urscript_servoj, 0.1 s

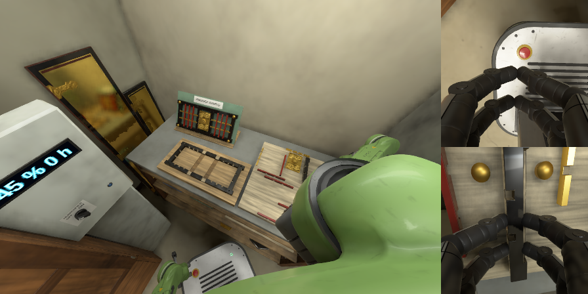R joints 77 38 28 28 147 121 21, 235 -736 807, 12 11 -99, 75 65 16, 11, tips 19 -12 146, 18 14 146, -18 15 146, -18 -12 145. L joints -27 -36 9 83 18 -66 135, 158 157 492, 0 0 -100, 0 -100 0, 0, tips 18 9 146, 18 -4 146, -18 -6 146, -18 7 146. Torso joints 659. Base. Head -22 50. Camera 101 -32 1502, 59 -24 -77, -38 -92 0
servoj([1.3519, 0.6574, 0.4877, 0.4816, 2.5589, 2.1046, 0.3676]) # right
rq_move(233) # right
set_thumb([0.019, -0.012, 0.146]) # right
set_index([0.018, 0.014, 0.146]) # right
set_middle([-0.018, 0.015, 0.146]) # right
set_ring([-0.018, -0.012, 0.145]) # right
servoj([-0.4746, -0.6347, 0.1564, 1.4535, 0.3119, -1.1437, 2.3561]) # left
rq_move(255) # left
set_thumb([0.018, 0.009, 0.146]) # left
set_index([0.018, -0.004, 0.146]) # left
set_middle([-0.018, -0.006, 0.146]) # left
set_ring([-0.018, 0.007, 0.146]) # left
set_torso([0.659])
set_base([0.000, 0.000, 0.0000])
set_head([-0.3914, 0.8786])

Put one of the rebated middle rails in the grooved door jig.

servoj([1.3445, 0.6092, 0.5744, 0.4967, 2.5117, 2.1869, 0.3346]) # right
rq_move(255) # right
set_thumb([0.019, 0.016, 0.130]) # right
set_index([0.018, -0.025, 0.120]) # right
set_middle([-0.018, -0.024, 0.122]) # right
set_ring([-0.018, 0.023, 0.122]) # right
servoj([-0.4726, -0.6347, 0.1562, 1.4534, 0.3121, -1.1433, 2.3538]) # left
set_thumb([0.018, 0.006, 0.145]) # left
set_index([0.018, -0.001, 0.145]) # left
set_middle([-0.018, -0.003, 0.144]) # left
set_ring([-0.018, 0.003, 0.144]) # left
set_base([0.000, 0.000, 0.0002])
